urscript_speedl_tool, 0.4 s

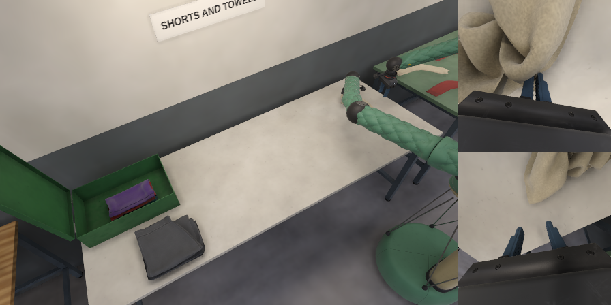R 896 1181 1470, -1 100 0, -16 0 99, 45. L 699 1302 1543, 0 100 0, -51 -1 -86, 6. Base. Camera 1317, -8 75 66, 99 11 0

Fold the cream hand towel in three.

speedl(in_tool([0.006, -0.001, 0.004, 0.00, 0.00, 0.00]), a=5) # right
rq_move(150) # right
speedl(in_tool([-0.003, 0.029, -0.025, 0.00, 0.00, 0.00]), a=5) # left
rq_move(238) # left
set_base([0.000, 0.000, 0.000])
